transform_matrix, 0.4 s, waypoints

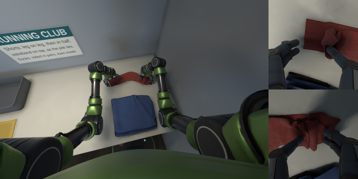R 589 -156 830, 0 0 -100, -44 -90 0, 45, tips 0 -32 146, 12 30 147, -12 31 147. L 592 119 833, 0 0 -100, 44 -90 0, 65, tips 0 41 145, 12 -41 146, -12 -41 147. Base. Camera 99 -7 1566, 48 -5 -88, -11 -99 0
right matrix: 0.898 -0.441 0.002 0.589 -0.441 -0.898 0.000 -0.156 0.002 -0.001 -1.000 0.830; gripper: 0.045; thumb: 0.000 -0.032 0.146; index: 0.012 0.030 0.147; middle: -0.012 0.031 0.147
left matrix: 0.898 0.440 -0.002 0.592 0.440 -0.898 -0.003 0.119 -0.004 0.002 -1.000 0.833; gripper: 0.065; thumb: 0.000 0.041 0.145; index: 0.012 -0.041 0.146; middle: -0.012 -0.041 0.147
base: 0.000 0.000 0.000

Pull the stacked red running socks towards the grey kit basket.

right matrix: 0.898 -0.441 0.002 0.588 -0.441 -0.898 0.000 -0.157 0.002 -0.001 -1.000 0.843; gripper: 0.057; thumb: 0.000 -0.037 0.146; index: 0.012 0.036 0.147; middle: -0.012 0.036 0.147
left matrix: 0.898 0.439 -0.002 0.593 0.439 -0.898 -0.003 0.117 -0.003 0.002 -1.000 0.846; gripper: 0.055; thumb: 0.000 0.037 0.146; index: 0.012 -0.037 0.146; middle: -0.012 -0.037 0.147
